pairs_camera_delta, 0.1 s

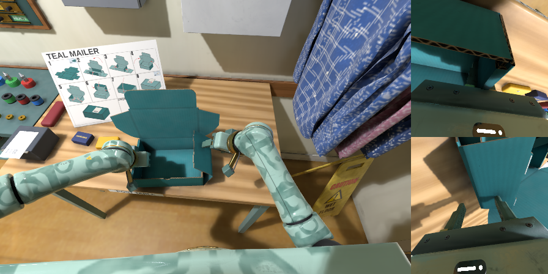R 31 36 653, -46 13 88, -87 -27 -41, 66. L -242 93 711, -2 19 98, -100 3 -2, 9. Base. Camera 1456, 0 -58 -82

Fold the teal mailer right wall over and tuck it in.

R: position x=-36 y=+7 z=+5 rotation rx=+0.2 ry=-1.3 rz=+1.7 grip=+1 | L: position x=+1 y=+2 z=+3 rotation rx=+1.2 ry=-0.2 rz=-0.3 grip=-9 | base forward=+0 left=+0 turn_left=+0.0
